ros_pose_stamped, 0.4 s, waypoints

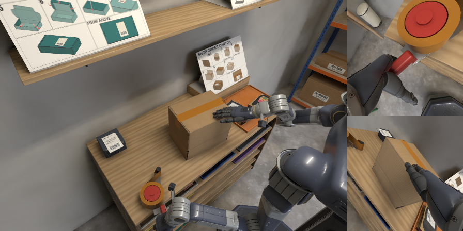R 406 14 207, 12 5 -99, 92 38 13, 30, tips 55 104 75, 26 144 97, 4 153 102, -17 145 98, -40 123 85. L 317 463 -25, -10 -38 -92, -47 -79 38, 96, tips 14 11 123, 22 -102 125, 4 -105 126, -13 -101 123, -27 -98 105. Base. Camera 74 647 932, 55 -45 -70, -63 -78 0
right_pose: {position: {x: 0.4063, y: 0.0144, z: 0.2067}, orientation: {x: 0.555, y: 0.829, z: 0.056, w: 0.035}}
right_gripper: {position: 0.0296}
right_thumb: {thumb_x: 0.0551, thumb_y: 0.1040, thumb_z: 0.0746}
right_index: {index_x: 0.0264, index_y: 0.1437, index_z: 0.0965}
right_middle: {middle_x: 0.0043, middle_y: 0.1535, middle_z: 0.1018}
right_ring: {ring_x: -0.0175, ring_y: 0.1449, ring_z: 0.0976}
right_little: {little_x: -0.0401, little_y: 0.1228, little_z: 0.0855}
left_pose: {position: {x: 0.3174, y: 0.4628, z: -0.0247}, orientation: {x: 0.947, y: -0.249, z: 0.002, w: 0.201}}
left_gripper: {position: 0.0960}
left_thumb: {thumb_x: 0.0138, thumb_y: 0.0111, thumb_z: 0.1233}
left_index: {index_x: 0.0216, index_y: -0.1024, index_z: 0.1254}
left_middle: {middle_x: 0.0037, middle_y: -0.1051, middle_z: 0.1259}
left_ring: {ring_x: -0.0128, ring_y: -0.1008, ring_z: 0.1227}
left_little: {little_x: -0.0269, little_y: -0.0980, little_z: 0.1052}
base: {forward: 0.0000, left: 0.0000, turn_left: 0.000}

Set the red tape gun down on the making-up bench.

right_pose: {position: {x: 0.4051, y: 0.0139, z: 0.1976}, orientation: {x: 0.555, y: 0.831, z: 0.033, w: 0.019}}
right_gripper: {position: 0.0148}
right_thumb: {thumb_x: 0.0550, thumb_y: 0.1040, thumb_z: 0.0745}
right_index: {index_x: 0.0265, index_y: 0.1439, index_z: 0.0959}
right_middle: {middle_x: 0.0045, middle_y: 0.1338, middle_z: 0.1187}
right_ring: {ring_x: -0.0176, ring_y: 0.1447, ring_z: 0.0979}
left_pose: {position: {x: 0.3205, y: 0.4724, z: -0.0026}, orientation: {x: 0.947, y: -0.249, z: 0.002, w: 0.202}}
left_thumb: {thumb_x: 0.0153, thumb_y: 0.0124, thumb_z: 0.1231}
left_index: {index_x: 0.0217, index_y: -0.1059, index_z: 0.1239}
left_middle: {middle_x: 0.0037, middle_y: -0.1057, middle_z: 0.1255}
left_ring: {ring_x: -0.0123, ring_y: -0.1065, ring_z: 0.1217}
left_little: {little_x: -0.0281, little_y: -0.1049, little_z: 0.1025}
base: {forward: -0.0001, left: -0.0001, turn_left: 0.000}
